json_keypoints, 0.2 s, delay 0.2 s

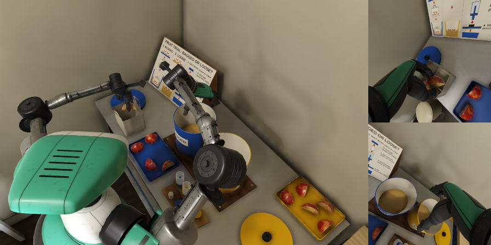R 542 -41 1175, -1 -1 -100, 93 -36 0, 96, tips 15 -12 123, 21 106 124, 4 106 125, -13 107 122, -28 104 102. L 528 340 969, -11 -11 -99, -73 -67 15, 31, tips 15 -23 124, 24 -69 126, 6 -68 125, -11 -42 56, -22 -42 51. Base. Camera -71 -400 1898, 54 37 -76, 57 -82 0
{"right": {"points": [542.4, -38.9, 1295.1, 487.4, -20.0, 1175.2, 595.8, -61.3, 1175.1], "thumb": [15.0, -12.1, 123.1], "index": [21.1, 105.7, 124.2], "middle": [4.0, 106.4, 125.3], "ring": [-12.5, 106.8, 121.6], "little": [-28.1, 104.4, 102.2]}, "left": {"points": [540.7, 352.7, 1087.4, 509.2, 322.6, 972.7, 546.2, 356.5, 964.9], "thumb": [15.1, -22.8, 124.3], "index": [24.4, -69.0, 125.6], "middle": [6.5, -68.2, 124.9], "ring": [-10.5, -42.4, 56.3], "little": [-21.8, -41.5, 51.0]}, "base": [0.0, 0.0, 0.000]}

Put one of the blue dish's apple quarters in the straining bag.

{"right": {"points": [542.3, -39.0, 1295.2, 487.3, -20.0, 1175.3, 595.7, -61.4, 1175.1], "thumb": [14.9, -12.0, 123.1], "index": [21.1, 105.6, 124.2], "middle": [3.9, 106.3, 125.3], "ring": [-12.6, 106.7, 121.6], "little": [-28.2, 104.3, 102.2]}, "left": {"points": [564.4, 383.8, 1017.3, 541.6, 352.4, 902.3, 562.7, 380.9, 896.0], "thumb": [16.9, -39.9, 120.5], "index": [22.7, -60.2, 123.5], "middle": [6.2, -60.7, 122.3], "ring": [-10.7, -42.6, 56.1], "little": [-21.2, -41.2, 51.3]}, "base": [0.1, 0.0, 0.000]}
